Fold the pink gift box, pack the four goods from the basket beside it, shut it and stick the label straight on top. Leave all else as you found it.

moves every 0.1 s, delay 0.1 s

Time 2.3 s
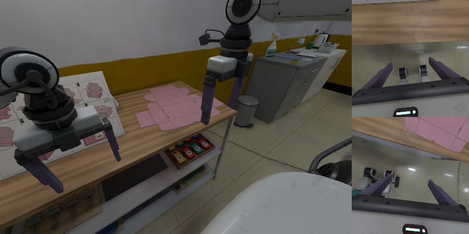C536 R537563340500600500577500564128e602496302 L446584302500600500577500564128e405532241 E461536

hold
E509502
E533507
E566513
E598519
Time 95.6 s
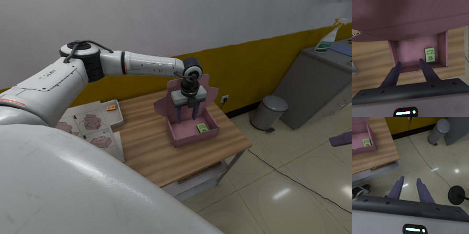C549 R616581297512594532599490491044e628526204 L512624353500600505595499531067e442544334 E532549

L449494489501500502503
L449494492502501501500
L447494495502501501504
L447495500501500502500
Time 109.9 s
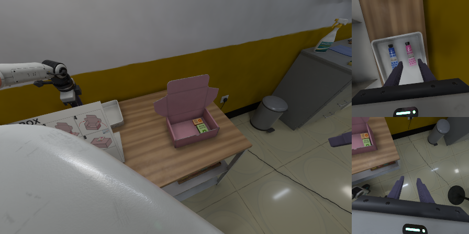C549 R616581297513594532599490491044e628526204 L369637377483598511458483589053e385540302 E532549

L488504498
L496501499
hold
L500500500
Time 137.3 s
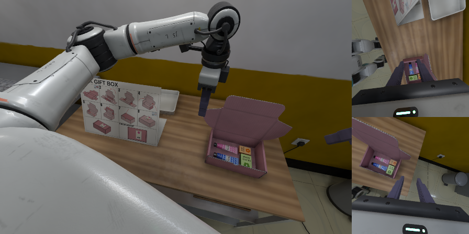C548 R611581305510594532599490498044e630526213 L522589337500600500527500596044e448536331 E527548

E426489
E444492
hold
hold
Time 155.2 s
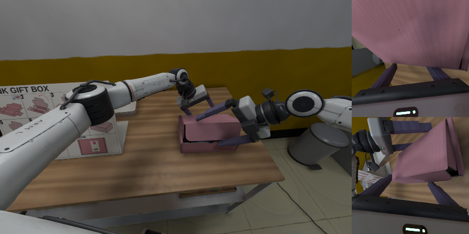C546 R532600328436573523566568468128e626542255 L540623366553585502415553497096e451555312 E512546

R496505504496495487500
R496506501495495485500
R498508500494495484497
R499510500493496485500
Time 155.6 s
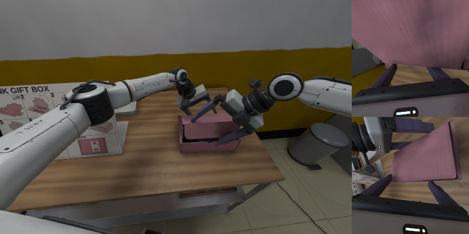C546 R531602329448585514578553467128e619537265 L540623366553585502415553496096e451555312 E512546

R501510499493497486495
R502508499494499486500
R503507500495501487500
R504507501496502488497 L501500499
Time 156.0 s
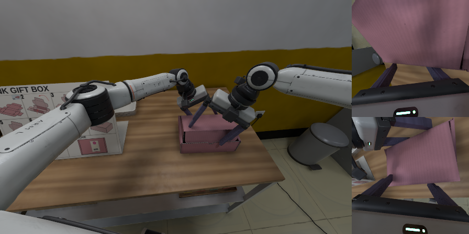C546 R531606328468595502588531464123e607532275 L540623366553585502415553497096e451555312 E512546

R504507501496503489500e481490512
R503504501498502493500e487492508
hold
R501500500500500499500
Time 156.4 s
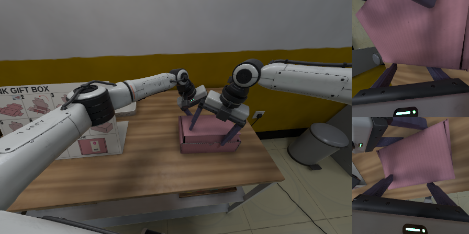C546 R532608328477597500590521461120e602529278 L540623365553585502415553497096e452555312 E512546

hold
R501501500500500499495 L499497500501500500500
R503503496500502496500 L492478503505498500500
R505506491499504492500 L484457506509495500500
R505507490499505490496 L476450508510493500500
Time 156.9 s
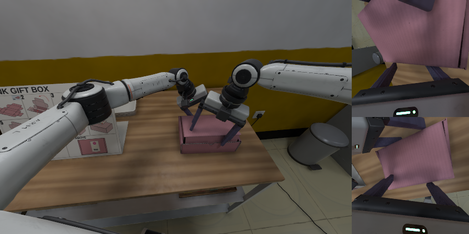C546 R533609327481598500589517458116e601528279 L538616366553585508415553498096e442550313 E512546

R505507492500504490494 L472455510508492500495
R504508495500503491500 L464464513505491500500
R502509497500502492500 L457472516502490499500
R501509499500501494500 L453476518501489499500
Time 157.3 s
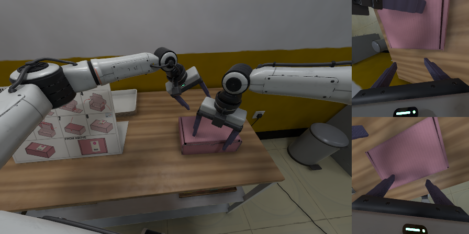C546 R535612324494600500588505453110e596526281 L524598371551583524416554492091e425540312 E512546

R500508500499500496500 L453477518501489499495
R500505500 L453477517501490499500
L453477518501490499495
R500504500499500499500 L453477518500489499500e476488489
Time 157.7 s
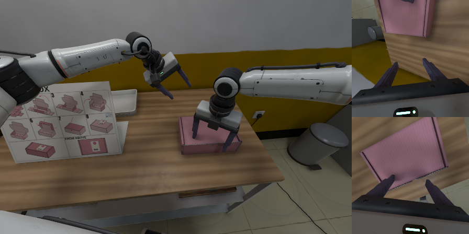C546 R535614324499600501588501453109e594526282 L505589378548581533419556481086e414537309 E512546

Re496498502 L453477518500489499495e478488487
L452477518501489499500
L452477518502489499495
L452477518501489499500
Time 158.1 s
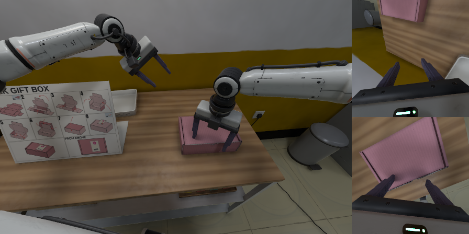C546 R535614324499600501588501453109e594525282 L484578386544580542425558468076e403533303 E512546

R500504500499500499500 L452477518501489499495
L451479517501489499500
L450480515501489499495
L448482512501489500500
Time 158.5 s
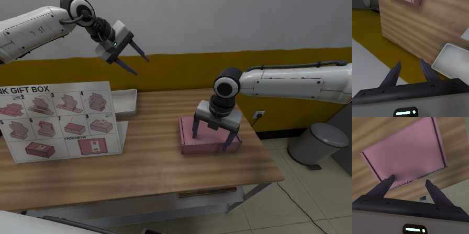C546 R535614324499600501588501453109e594525282 L462568393537578550432560457066e396530298 E512546

L447484510502489500495
L447487507503491499500
L446488505503492500495e483498483
L445490502504495501500e482499481
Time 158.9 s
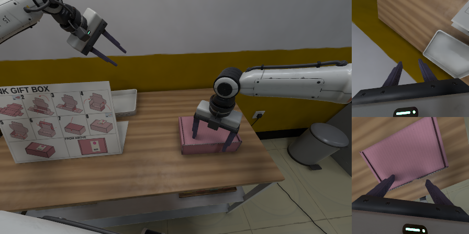C546 R535614324499600501588501453109e594525282 L439560397530576558440562449056e389530292 E512546

L446492500506498501496e481503480
L445495498506499501500
L445498495506499501500
L446499493506498501500
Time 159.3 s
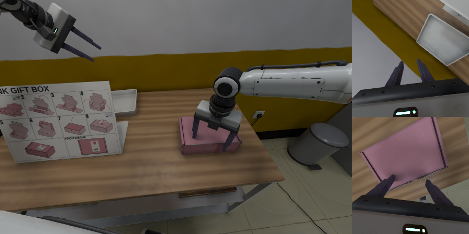C546 R535614324499600501588501453109e594525282 L411556396526571566442566452047e379531281 E512546

L447501491506498501500
L447501490506499502500
L446502490505499502496
L446502490505499501500
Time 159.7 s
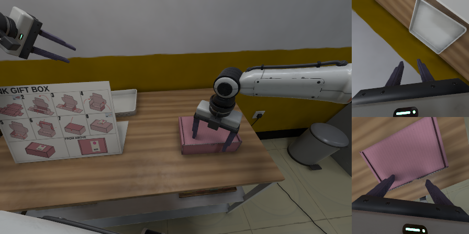C546 R535614324499600501588501453109e594525282 L390556393523565572442569456047e374534272 E512546

L447502490506499501495
L446502490506499501500
L446502490506499501500
L447501490506499501500
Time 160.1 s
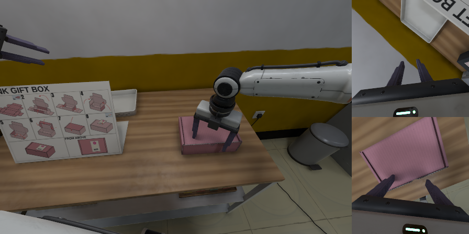C546 R535614324499600501588501453109e594525282 L363557387521558578441572463042e370536264 E512546

L447502489505498502497
L447504488506498502500
L448507487506498501500
L452513485506498501500
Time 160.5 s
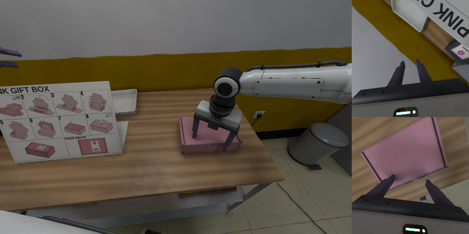C546 R535614324499600501588501453109e594525282 L339558381518551584440574468039e370536266 E512546

L458520482505496500500
L466524481502491495500
L474528480500487490500
L482532480498486488500
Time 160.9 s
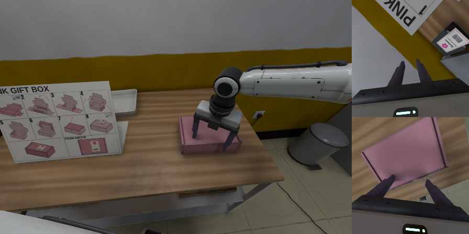C546 R535614324499600501588501453109e594525282 L323567373513545588448579467039e369539261 E512546

L487536478498485488500
Re498502502 L492537478498486488500e493496469
L494536479498488489500
L497524487499492493500
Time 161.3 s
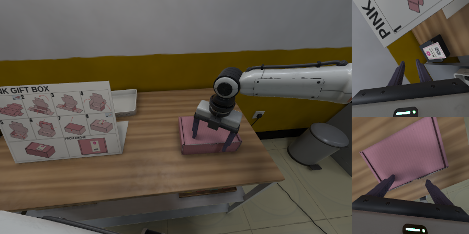C546 R535614324499600501588501453109e594525282 L317580364503546589468585457039e366537251 E512546

L498512493499496497500
L500504499
hold
hold
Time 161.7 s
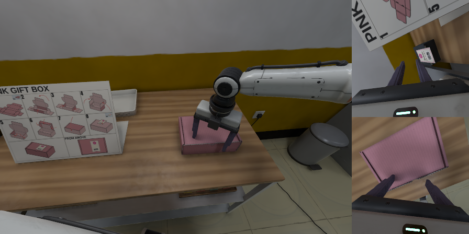C546 R535614324499600501588501453109e594525282 L316587361499546589478586455039e366537247 E512546

hold
hold
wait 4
L497515497499496497500
L494529493499491493500
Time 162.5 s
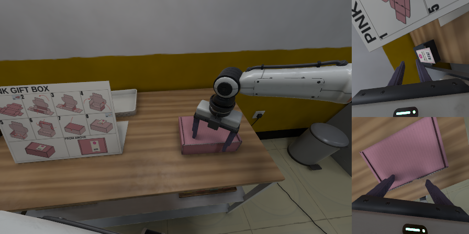C546 R535614324499600501588501453109e594525282 L317587361499547588478586454039e366537247 E512546

L494534492499490492500
L494534491499490492500
L494533492499490493500
L495529493499491494500
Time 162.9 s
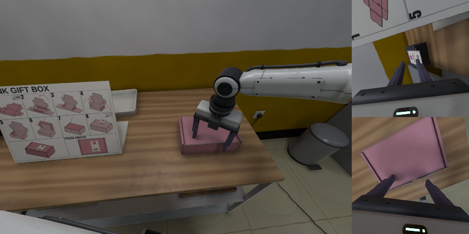C546 R535614324499600501588501453109e594525282 L314603357491548587497587451039e366539248 E512546

L497519495499494496500
L498509497499497498500
hold
hold
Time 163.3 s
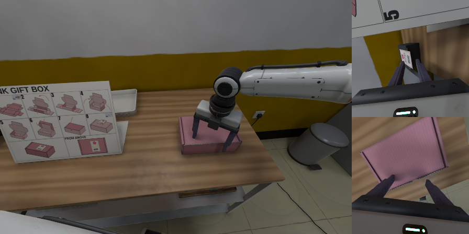C546 R535614324499600501588501453109e594525282 L313609355487550586505587451039e366539249 E512546

L500501501
hold
R501501500499500499494 L500501502
R505489504499498499500 L498504509500501499500
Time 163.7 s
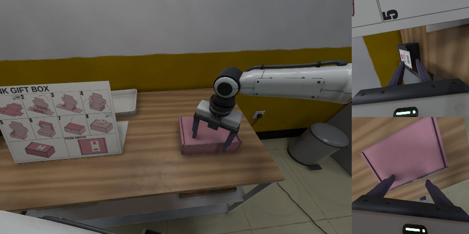C546 R535614324499600501588501453110e594525282 L312609355487550586505587450039e366539249 E512546

R511476510500495499476 L497507517
R519478519500490499500 L497507520500501499500
R527488526501486499481 L497506519500501499461
R531494528501485500500 L498504512
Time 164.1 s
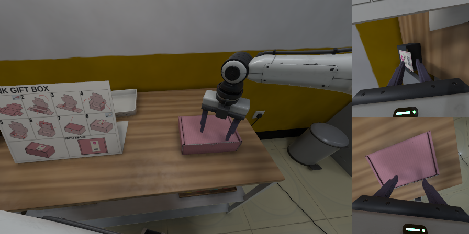C546 R543606332500600501594500466066e596523281 L311612363490550586506587450039e370544262 E512546

R532494528502485500482e505501498
R531493528502484499500
R531493529502484499482
R531494529502485499500 L500499503
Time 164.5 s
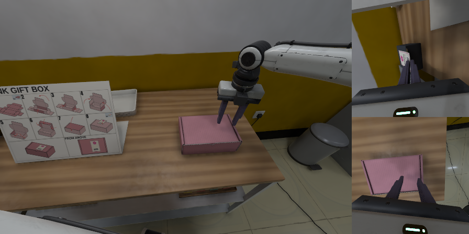C546 R555603343500600503599500487038e598524280 L311612363490550586505587451003e370545263 E512546

R529495527502486499500 L500505502
R517497516501491499500 L500500502498500500500
R504499506 L500491503
L500479504
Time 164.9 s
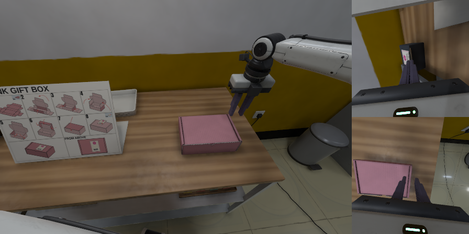C546 R565601352500600504600500503030e597527281 L311609364490550586505587450000e369543261 E512546

L500469504
L501467498
L501465493
L500473493
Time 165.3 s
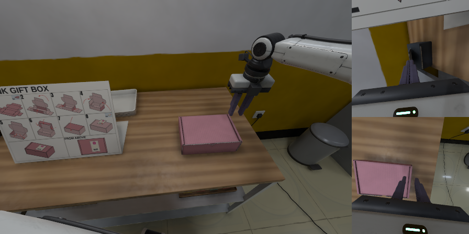C546 R565601352500600505600500503030e597527281 L311597364489550586506587450000e367540255 E512546

L500488497
hold
hold
hold
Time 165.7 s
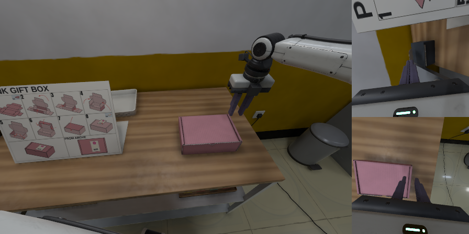C546 R565601352500600505600500503030e597527281 L311591363490550586505587450000e366539250 E512546

hold
hold
L500500499
hold
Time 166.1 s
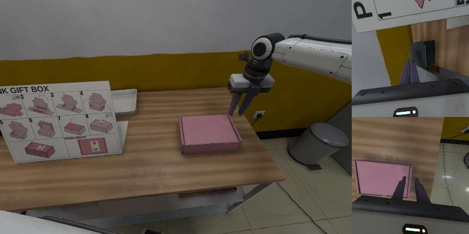C546 R565601352500600505600500503030e597527281 L311591363490550586505587450000e366539250 E512546

hold
hold
L503477495507501501500
L506453490514502501500
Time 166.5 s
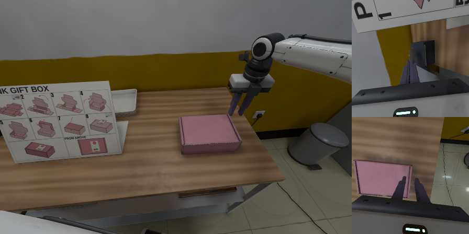C546 R565601352500600505600500503030e597527281 L312588362490546588505589454000e366539246 E512546

L507442487516502501500
L509444489516503501500
L514446491517503501500e502512469
L522449493518503501500e503517471
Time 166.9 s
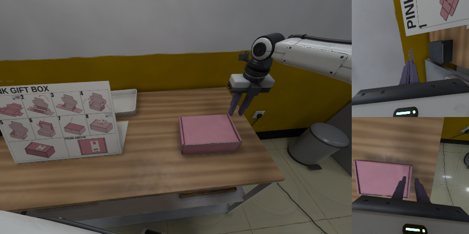C546 R565601352500600505600500503030e597527281 L315566357492527596502596474000e365539234 E512546

L534458496515503501500
L543468500511504500500
L549478504507505500500
L552486506504505500500
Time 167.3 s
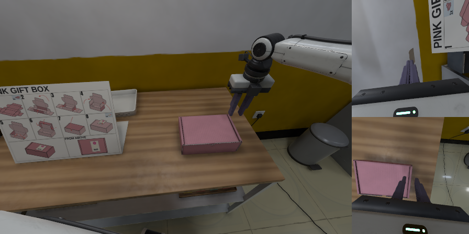C546 R565601352500600505600500503030e597527281 L334548356497506600500600494000e367544221 E512546

L553493508502504500500
L553497509502503500500
L553498509502504499500
L553498509502504499500
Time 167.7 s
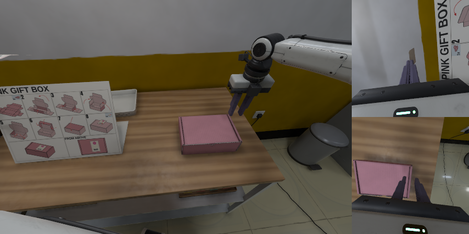C546 R565602352500600505600500503030e597527281 L357546360502503600500600497000e367543218 E512546

L554499510502504500500
L554499510502504500500
L553499509502504500500
L554498509502504500500
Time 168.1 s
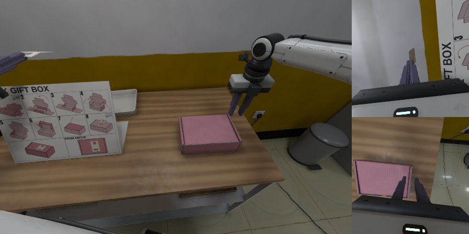C546 R565601352500600505600500503030e597527281 L381545364507500600500600500000e366543223 E512546

L554499509502504500500
L553499509502503500500
L553499509502503500500
L553499509502504499500
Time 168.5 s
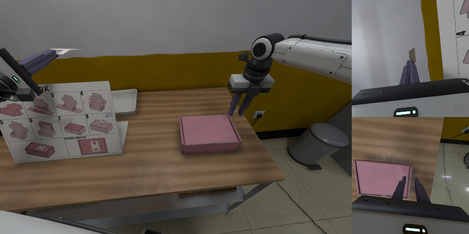C546 R565601352500600505600500503030e597527281 L405545369512497599500600503000e365543234 E512546

L553500508502504499500
L554501506502503500500
L554503504502503500500
L554504502502504500500
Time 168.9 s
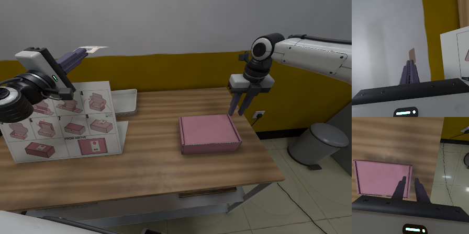C546 R565601352500600505600500503030e597527281 L429545371517493598502600507000e366540251 E512546

L554506501502504500500
L554507499502503500500
L553509498500502500500
Re500500500 L552511496496500500500e527493550
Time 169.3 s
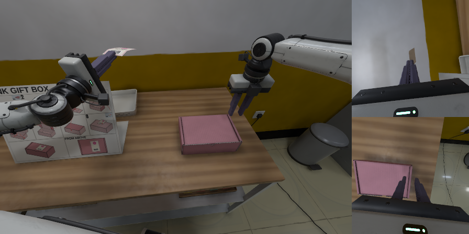C546 R565601352500600505600500503030e597527281 L453548371522491597502600509000e373538272 E512546

L551513495492498501500e534489552
L550515493489496501500
L549518491488495501500
L548520489488495501500
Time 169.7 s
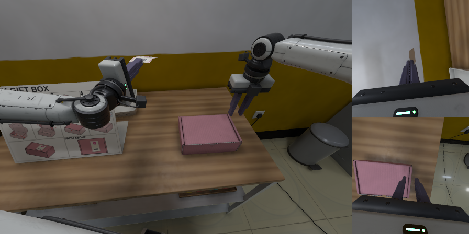C546 R565601352500600505600500503030e597527281 L475555368517506598501600494000e391534295 E512546

L547520487488495501500e558495540
L546521485488496501500e558497532
L545522483488496501500e561502525
Re500498499 L545523482488495501500
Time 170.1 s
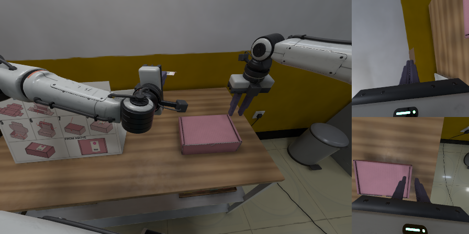C546 R565601352500600505600500503030e597526281 L496564362509524597500597476000e417533310 E512546

L545523481488496501500
L544524480488496501500
L544525480488496501500
R501500500 L544524480488496501500
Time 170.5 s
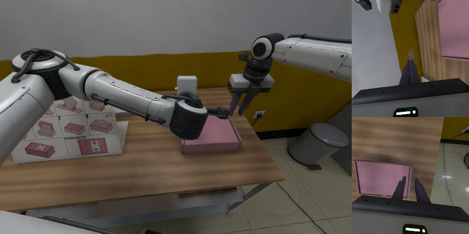C546 R565601352500600505600500503030e597526281 L516575353502542591501591458000e443538314 E512546

L544523480489496501500
L544523480489496501500
L542522481489496501500
L537520483490497500500
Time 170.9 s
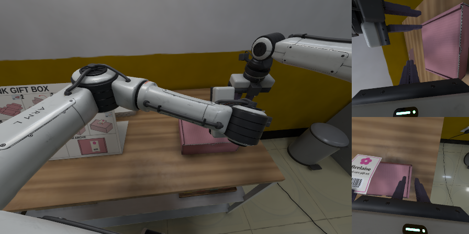C546 R565601352500600505600500503030e597526281 L535585345494557582503582443000e467544310 E512546

L524513489494498500500
L511506495
L504501499499501499500e501497500
L501500500
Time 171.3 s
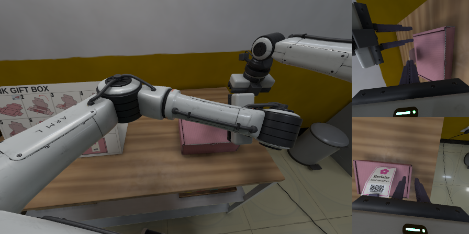C546 R565601352500600505600500503030e597526281 L542589341493562578504579438000e474546307 E512546

hold
hold
R500500504500497500500 L500511497
R500500506500495500500 L500521492
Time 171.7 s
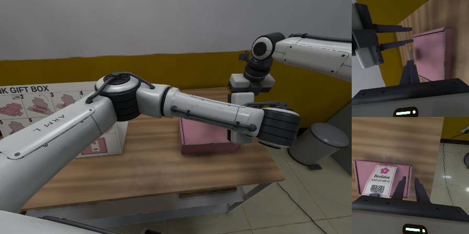C546 R565601352500600505600500503030e597526281 L542589341494562578504579438000e474545307 E512546

R500501504500496500500 L501524488
R497501502 L502522485
R481502501499500500500 L501522485500499500500
R463505501498500500500 L500523488
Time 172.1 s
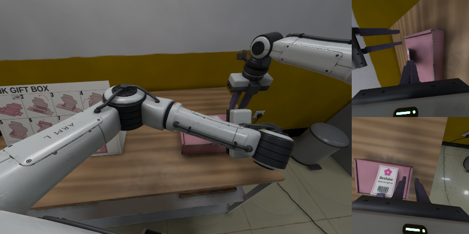C546 R564601354500600505600500508030e595527282 L542600336494562579504579439000e475551306 E512546

R454507501497500500500 L500522492500500500500
R456508501497500499500 L501518495
R467517500e472508510 L501510497
R479527500499500500500e482511505
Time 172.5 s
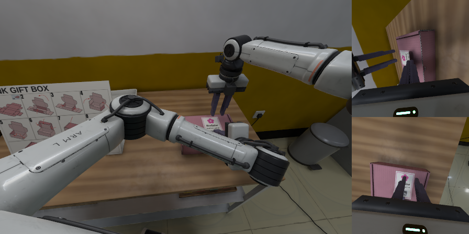C546 R544606354501600500600499508030e579530288 L543608332493561579505579439000e477557303 E512546

R491524500e492513503
R497516500e498509501
R500507501
hold
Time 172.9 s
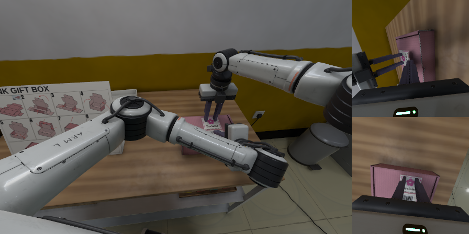C546 R541613354500600500600500508030e577534289 L543609333493561579505579439000e477557304 E512546

hold
L500500500500500500510
L500500499500500500508
hold
L500500499499500500500
